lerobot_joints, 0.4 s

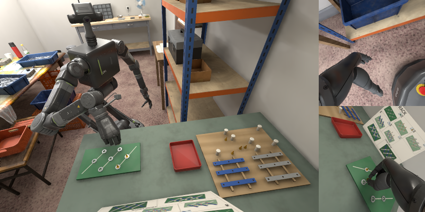R joints 27 64 -5 116 44 -95 50, 455 -440 922, 0 0 -100, 87 -50 0, 0, tips 15 37 124, 16 55 126, 7 44 72, -10 40 64, -22 39 58. L joints -1 42 -61 48 56 -7 65, 102 400 347, -26 -48 -84, -57 -62 53, 96, tips 15 12 123, 21 -106 124, 4 -106 125, -13 -107 122, -28 -104 102. Torso joints 239. Base. Camera 828 -728 1472, -34 69 -65, 92 39 -6
{"right_j1.pos": 27.4, "right_j2.pos": 63.8, "right_j3.pos": -5.5, "right_j4.pos": 115.9, "right_j5.pos": 43.7, "right_j6.pos": -94.6, "right_j7.pos": 50.2, "right_grip.pos": 0, "right_thumb_x.pos": 15.0, "right_thumb_y.pos": 37.3, "right_thumb_z.pos": 124.2, "right_index_x.pos": 16.1, "right_index_y.pos": 54.8, "right_index_z.pos": 125.7, "right_middle_x.pos": 6.6, "right_middle_y.pos": 43.9, "right_middle_z.pos": 72.0, "right_ring_x.pos": -10.1, "right_ring_y.pos": 40.4, "right_ring_z.pos": 64.4, "right_little_x.pos": -21.6, "right_little_y.pos": 39.4, "right_little_z.pos": 58.2, "left_j1.pos": -1.5, "left_j2.pos": 41.9, "left_j3.pos": -61.3, "left_j4.pos": 47.7, "left_j5.pos": 55.9, "left_j6.pos": -6.7, "left_j7.pos": 65.1, "left_grip.pos": 100, "left_thumb_x.pos": 15.1, "left_thumb_y.pos": 12.0, "left_thumb_z.pos": 123.1, "left_index_x.pos": 21.1, "left_index_y.pos": -105.7, "left_index_z.pos": 124.2, "left_middle_x.pos": 4.0, "left_middle_y.pos": -106.2, "left_middle_z.pos": 125.3, "left_ring_x.pos": -12.5, "left_ring_y.pos": -106.9, "left_ring_z.pos": 121.6, "left_little_x.pos": -28.1, "left_little_y.pos": -104.4, "left_little_z.pos": 102.2, "t1.pos": 238.9, "forward.pos": 0.0, "left.pos": 0.0, "turn_left.pos": 0.0}

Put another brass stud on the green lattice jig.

{"right_j1.pos": 25.5, "right_j2.pos": 63.8, "right_j3.pos": -5.0, "right_j4.pos": 115.9, "right_j5.pos": 43.2, "right_j6.pos": -93.3, "right_j7.pos": 50.3, "right_grip.pos": 0, "right_thumb_x.pos": 14.9, "right_thumb_y.pos": 38.2, "right_thumb_z.pos": 123.7, "right_index_x.pos": 15.9, "right_index_y.pos": 53.2, "right_index_z.pos": 125.9, "right_middle_x.pos": 6.5, "right_middle_y.pos": 43.8, "right_middle_z.pos": 72.7, "right_ring_x.pos": -10.1, "right_ring_y.pos": 40.5, "right_ring_z.pos": 64.1, "right_little_x.pos": -21.5, "right_little_y.pos": 39.8, "right_little_z.pos": 58.8, "left_j1.pos": -1.5, "left_j2.pos": 41.9, "left_j3.pos": -61.3, "left_j4.pos": 47.7, "left_j5.pos": 55.9, "left_j6.pos": -6.7, "left_j7.pos": 65.1, "left_grip.pos": 100, "left_thumb_x.pos": 15.1, "left_thumb_y.pos": 12.0, "left_thumb_z.pos": 123.1, "left_index_x.pos": 21.1, "left_index_y.pos": -105.7, "left_index_z.pos": 124.2, "left_middle_x.pos": 4.0, "left_middle_y.pos": -106.2, "left_middle_z.pos": 125.3, "left_ring_x.pos": -12.5, "left_ring_y.pos": -106.9, "left_ring_z.pos": 121.5, "left_little_x.pos": -28.1, "left_little_y.pos": -104.4, "left_little_z.pos": 102.2, "t1.pos": 238.9, "forward.pos": 0.1, "left.pos": 0.0, "turn_left.pos": 0.0}
